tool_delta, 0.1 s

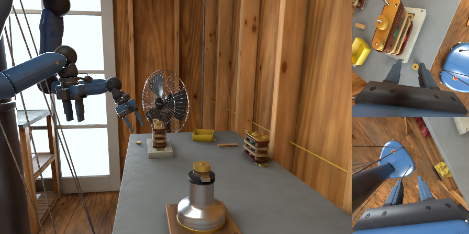R -374 194 941, 5 100 7, 95 -3 -31, 38. L -178 279 1152, 49 84 -22, -85 42 -31, 45. Base. Camera 1227, 0 20 98, 100 0 0

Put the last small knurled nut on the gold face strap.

L497501505502501468500 B500500500
